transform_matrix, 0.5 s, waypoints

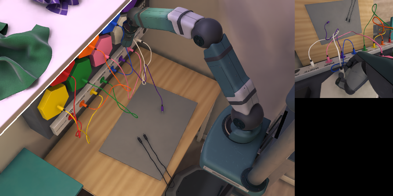R 714 -180 445, 60 -59 -55, -10 63 -77, 2, tips 23 34 107, 19 56 108, 6 45 63. Base. Camera 95 682 1493, 27 -48 -83, -86 -51 1
matrix: -0.797 -0.098 0.596 0.714 -0.515 0.626 -0.586 -0.180 -0.315 -0.774 -0.549 0.445; gripper: 0.002; thumb: 0.023 0.034 0.107; index: 0.019 0.056 0.108; middle: 0.006 0.045 0.063
base: 0.000 0.000 0.000

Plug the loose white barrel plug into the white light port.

matrix: -0.795 -0.097 0.598 0.714 -0.516 0.625 -0.585 -0.180 -0.318 -0.774 -0.547 0.445; gripper: 0.000; thumb: 0.020 0.050 0.097; index: 0.022 0.043 0.099; middle: 0.006 0.044 0.065
